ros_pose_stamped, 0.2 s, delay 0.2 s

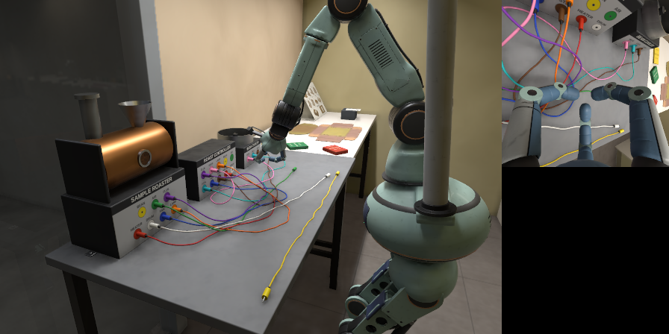R 450 -50 148, 46 -45 -76, -40 -87 28, 20, tips 0 -18 133, 16 9 132, -16 9 133. Base. Camera 4 1033 534, 40 -85 -34, -91 -42 -1
pose: {position: {x: 0.4504, y: -0.0504, z: 0.1482}, orientation: {x: 0.926, y: -0.156, z: 0.281, w: 0.198}}
gripper: {position: 0.0205}
thumb: {thumb_x: 0.0000, thumb_y: -0.0183, thumb_z: 0.1325}
index: {index_x: 0.0158, index_y: 0.0088, index_z: 0.1322}
middle: {middle_x: -0.0159, middle_y: 0.0090, middle_z: 0.1326}
base: {forward: 0.0000, left: 0.0000, turn_left: 0.000}

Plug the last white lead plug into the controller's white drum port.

pose: {position: {x: 0.3997, y: -0.1147, z: 0.1322}, orientation: {x: 0.896, y: -0.295, z: 0.237, w: 0.233}}
gripper: {position: 0.0206}
thumb: {thumb_x: 0.0000, thumb_y: -0.0188, thumb_z: 0.1327}
index: {index_x: 0.0159, index_y: 0.0088, index_z: 0.1321}
middle: {middle_x: -0.0162, middle_y: 0.0090, middle_z: 0.1325}
